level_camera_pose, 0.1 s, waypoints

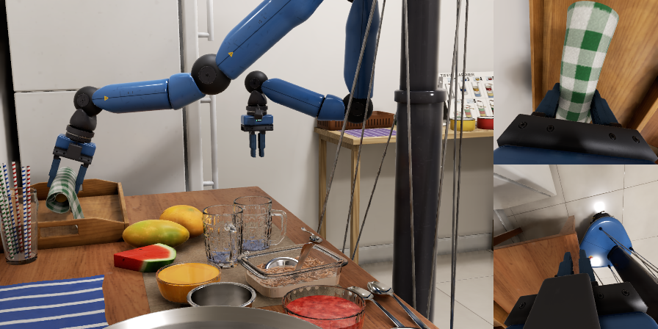R 28 304 1813, -1 100 -1, 97 1 23, 16. L -470 311 1421, -33 94 -9, 91 34 23, 54. Base. Camera 1176, 0 18 98, 100 2 0
R507576703499600499597501523016 L382578605467594491591534523054 B500500500

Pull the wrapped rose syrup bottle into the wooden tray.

R507576703500600500597500523016 L386585606467594491591535523048 B500500499
